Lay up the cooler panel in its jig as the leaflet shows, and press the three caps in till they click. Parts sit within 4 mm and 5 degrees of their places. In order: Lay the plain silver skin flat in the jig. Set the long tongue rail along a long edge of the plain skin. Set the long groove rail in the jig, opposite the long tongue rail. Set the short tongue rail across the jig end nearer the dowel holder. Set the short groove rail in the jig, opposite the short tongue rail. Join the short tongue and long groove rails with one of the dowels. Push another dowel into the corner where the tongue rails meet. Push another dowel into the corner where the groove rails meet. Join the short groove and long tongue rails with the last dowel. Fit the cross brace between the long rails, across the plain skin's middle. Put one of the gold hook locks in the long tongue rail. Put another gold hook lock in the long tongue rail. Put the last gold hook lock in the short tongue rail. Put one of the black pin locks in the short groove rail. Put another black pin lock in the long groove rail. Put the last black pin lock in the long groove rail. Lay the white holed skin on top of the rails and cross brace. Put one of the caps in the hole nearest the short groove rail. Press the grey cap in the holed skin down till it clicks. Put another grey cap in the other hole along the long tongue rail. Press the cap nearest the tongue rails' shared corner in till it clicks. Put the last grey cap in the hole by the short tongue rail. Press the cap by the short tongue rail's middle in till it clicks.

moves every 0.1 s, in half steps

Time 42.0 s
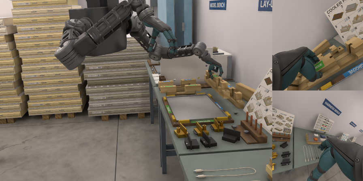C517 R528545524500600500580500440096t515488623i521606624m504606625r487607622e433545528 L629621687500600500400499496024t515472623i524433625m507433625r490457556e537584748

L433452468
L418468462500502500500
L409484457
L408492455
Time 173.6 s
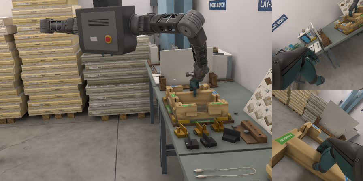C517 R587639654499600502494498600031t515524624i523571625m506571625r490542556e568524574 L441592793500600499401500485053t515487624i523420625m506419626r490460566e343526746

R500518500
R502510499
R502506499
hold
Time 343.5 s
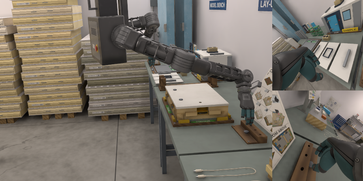C517 R635646561499600501481501402034t515522624i523571625m506572625r490540566e557567569 L530622821500600501449501414030t515476624i521431625m504431625r487431622e530527727

R500524500
R499514498
R500506500
R501504502
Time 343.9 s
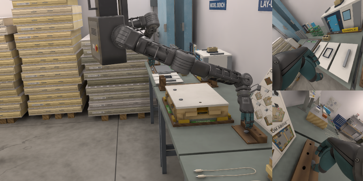C517 R635651561499600500481500402034t515522624i523571625m506572625r490540566e557569570 L530622821500600501449501414030t515476624i521431625m504431625r487431622e530527727

hold
hold
hold
R497510499
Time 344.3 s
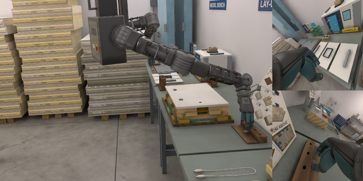C517 R635651561500600500481500402034t515522624i523571625m506572625r490540566e557569570 L530622821500600501449501414030t515476624i521431625m504431625r487431622e530527727

R496520502
R496528502
R498530501
R498526501
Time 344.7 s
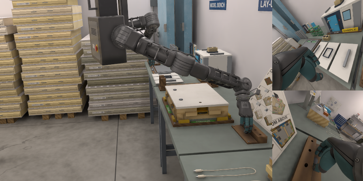C517 R635658561499600500481500402034t514523624i523571625m506572625r490540566e557572573 L530622821500600501449500414030t515476624i521431625m504431625r487431622e530527727

R501518502
R502510499
R501506502
Rt502499500
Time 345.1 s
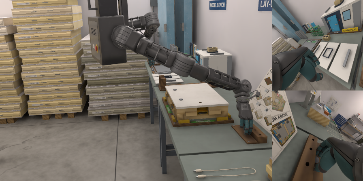C517 R634660561499600500482500402033t514523624i523571625m506572625r490540566e557573574 L530622821500600501449500414030t515476624i521431625m504431625r487431622e530527727

R501502502
Rt502504500i500495500m500495500
hold
Rt501504500i500495500m500495500
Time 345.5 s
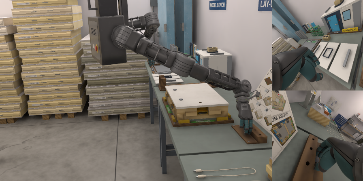C517 R635660561500600501482501402025t514526624i523567625m506567625r490540566e557573574 L530622821500600501449500414030t515476624i521431625m504431625r487431622e530527727

Rt501503500i500495500m500495500
Rt501503500i500495500m500495500
Ri500495500m500495500
Rt501503500i500494500m500495500
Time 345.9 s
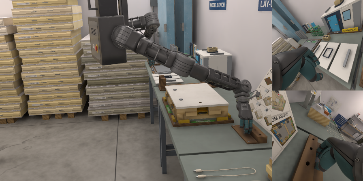C517 R635660561500600501482500402019t514528624i524562626m506563625r490540566e557573575 L530622821500600501449500414030t515476624i521431625m504431625r487431622e530527727

Rt501500500i500499500m500499500
Rt501506499i500498499m500499499r500500498
Rr500500497
Rt502508499i500497499m500497499
Rt502505499r500500497
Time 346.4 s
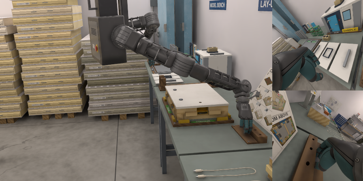C517 R635660561500600500481500402017t514529624i524561626m506562625r490540564e558573575 L530622821500600501449500414030t515476624i521431625m504431625r487431622e530527727

Rr500500497
Rt501504499i499497499r500501498
hold
R502498499
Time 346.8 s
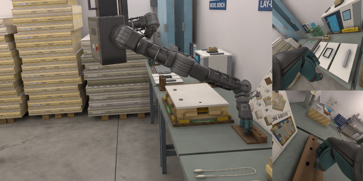C517 R635660561500600500481500402017t514528624i524561625m506561625r490541561e557573575 L530622821500600501449500414030t515476624i521431625m504431625r487431622e530527727

R500490500
R500476500
R500462500
R500452500e499472474
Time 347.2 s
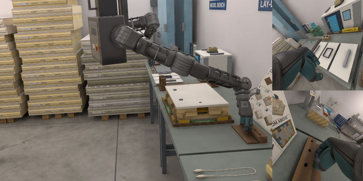C517 R635655561500600500481500402017t515528624i524561625m506561625r490541561e557571571 L530622821500600500449500414030t515476624i521431625m504431625r487431622e530527727

R499442503
R497432503501498502500
R491430508501492502500
R482430519500486500500
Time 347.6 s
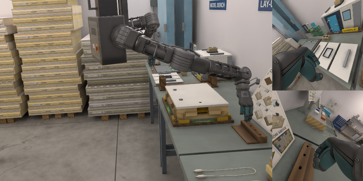C517 R634641562499600500484500401017t515528624i524561625m506561625r490541561e555564563 L530622821500600500449500414030t515476624i521431625m504431625r487431622e530527727

R470436535500476500500t501506499r500500499
R456442550501466502500t501507498
R443460564501456502500
R435478575501448502500r499501499
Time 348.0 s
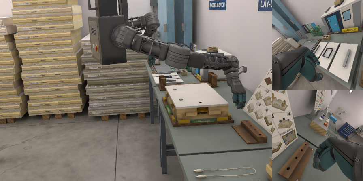C517 R627629570500600500504500400017t515529624i524561625m506561625r490541560e547558552 L530622821500600500449500414030t515476624i521431625m504431625r487431622e530527727

R428492580501444502500t500506499
R428498580501444502500e471480469
R429500582501444502500e476482476
R429500582501444502500
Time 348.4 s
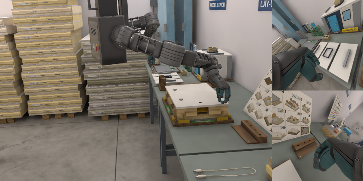C517 R609627590500600500549500413017t515529624i524561625m506561626r489542559e541554545 L530622821500600500449500414030t515476624i521431625m504431625r487431622e530527727

R429502582501444502500
R430502579503444501500t500505499
R431502576503446501500
R437504569500450500500r500499501
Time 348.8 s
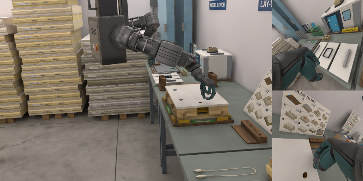C517 R594627607499600500581501441017t514529624i524561625m506561626r489542559e537553542 L530622821500600500449500414030t515476624i521431625m504431625r487431622e530527727

R459512546500468500500
R483520521501486502500
R496518506
R498512501
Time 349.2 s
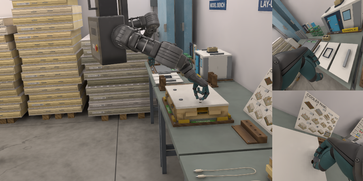C517 R588630613499600500589501454017t514529624i524561625m506561626r489541560e537555542 L530622821500600501449500414030t515476624i521431625m504431625r487431622e530527727

R498508501500500500500
hold
R500502500
hold
hold
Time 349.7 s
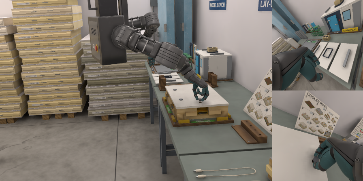C517 R588631613499600500589501454017t514529624i524561625m506561626r489541560e537555543 L530622821500600501449500414030t515476624i521431625m504431625r487431622e530527727

hold
R502506499
R502512499
R502514499
R502512499t500504499i500498500m500498499
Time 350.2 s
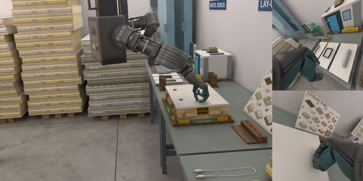C517 R588633613499600500589501454017t514529624i524561625m506561626r489541560e538556543 L530622821500600501449501414030t515476624i521431625m504431625r487431622e530527727

Rt500501500i500499500m500499500
Rt500499500i500501500m500501500
Rt500497500i500504500m500504500
Rt500495500i500506500m500506500
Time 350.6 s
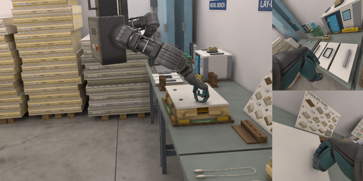C517 R588634613499600500589501454020t514527624i524562626m506563626r489541560e538556543 L530622821500600501449501414030t515476624i521431625m504431625r487431622e530527727

Rt501494500i500509500m500508500r500499503
Rt501496500i500508500m500505500r500499504
Rt501499500i500506500r500499504
Rt500502500i500504500r501500503
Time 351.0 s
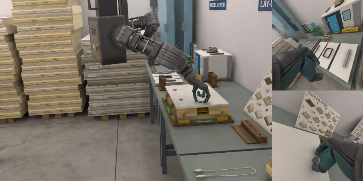C517 R588634613499600500589501454033t515522624i524570625m507569625r489540563e538556543 L530622821500600501449500414030t515476624i521431625m504431625r487431622e530527727

hold
Rt500502500i499501500r500500501
Ri499499500
Ri500498500
Ri500497500
R498492501
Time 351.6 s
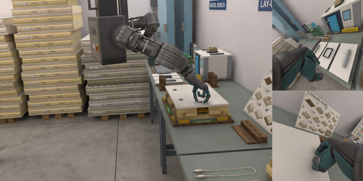C517 R588634613499600500589501454031t515524625i523571625m507570625r490540566e538556543 L530622821500600501449501414030t515476624i521431625m504431625r487431622e530527727

R496484502t500505500i500495500m500495500
Ri500495500
R498496501t500505500i500495500m500494500
Rt500505500i500495500m500494500
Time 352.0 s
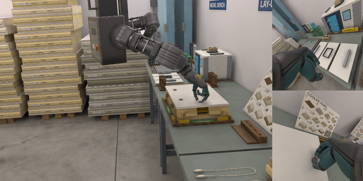C517 R588632613499600500589501454020t515529625i523565625m507564626r490540566e537555543 L530622821500600501449500414030t515476624i521431625m504431625r487431622e530527727

R500500500t500504500i500495500m500494500
Rt500505500i500495500m500494500
Rt500505500i500495500m500494500
Rt500505500i500495500m500494500
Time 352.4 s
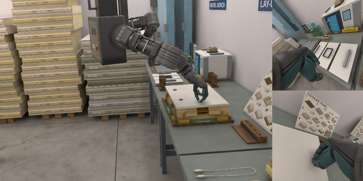C517 R588632613499600500589501454009t515534625i523559626m507557626r490540566e537555543 L530622821500600501449501414030t515476624i521431625m504431625r487431622e530527727

Rt500505500i500494500m500494500
Rt500505500i500494500m500495500
Rt500505500i500494500
R500504500t500502499i500498499m500498499
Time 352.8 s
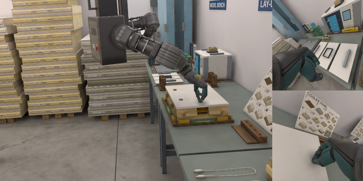C517 R588632613499600500589501454000t516540625i524552626m507551626r490540566e537555543 L530622821500600501449500414030t515476624i521431625m504431625r487431622e530527727

R500510500t500507498i499496498m499497498r500500499
R500512500t500506498r500500497
R500514500t500507498i500497499m500495499
R499518498r500500497
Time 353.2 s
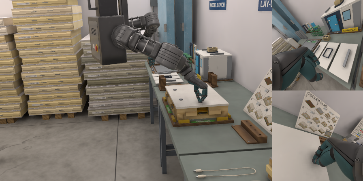C517 R588633613499600500589501454000t514540625i523550625m506549625r490540563e538556543 L530622821500600500449500414030t515476624i521431625m504431625r487431622e530527727

R497520499r500500497
R497522499500500500500
Rr500501498
R496512500
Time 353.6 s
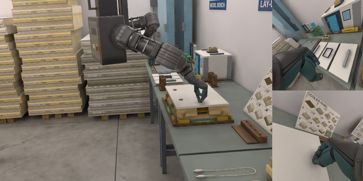C517 R588633613499600500589501454000t514539625i524549624m507547625r490541560e537556543 L531622821500600500449500414030t515476624i521431625m504431625r487431622e530527727

R496502500r500501499
R497492499r500501499
R497484499m499500499
R500484500
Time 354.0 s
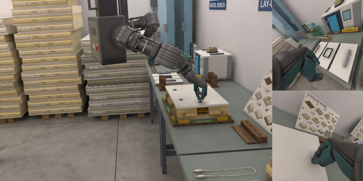C517 R588631613499600500589501454000t515541624i524550625m506549625r490542559e537555542 L530622821500600500449500414030t515476624i521431625m504431625r487431622e530527727

hold
hold
Rm500498499
R502498499i499499500
R502482499t500495500i501508502m501508501r500499502
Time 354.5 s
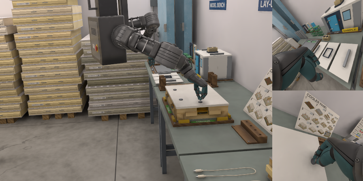C517 R588630613499600500589501454000t515542624i524551625m506550625r490542559e537555542 L530622821500600501449501414030t515476624i521431625m504431625r487431622e530527727

R500464500t500477502i502524503m501522502r500499505
R500442500t500466501i501538501m501533501r500499507
R501426502t500469500i500526499m499531499
R500416500i498516497m499519498
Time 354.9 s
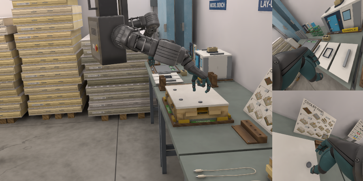C517 R588616613499600500589500454061t515509625i525585627m507585626r490541566e536551540 L530622821500600500449500414030t515476624i521431625m504431625r487431622e530527727

R500418500
R500432500
R500452500
R501476502
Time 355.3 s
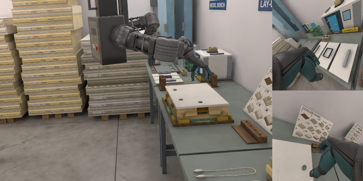C517 R588603613499600500589500454070t515504625i524589625m506589625r490541566e534547539 L530622821500600500449500414030t515476624i521431625m504431625r487431622e530527727

hold
R500500500
hold
hold
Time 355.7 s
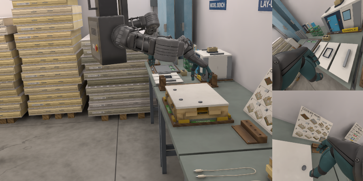C517 R588603613499600500589500454070t515504625i524589625m506589625r490541566e534547539 L530622821500600501449500414030t515476624i521431625m504431625r487431622e530527727

hold
hold
hold
hold
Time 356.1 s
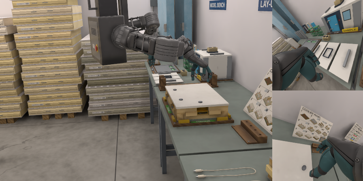C517 R588603613499600500589500454070t515504625i524589625m506589625r490541566e534547539 L530622821500600501449500414030t515476624i521431625m504431625r487431622e530527727

done
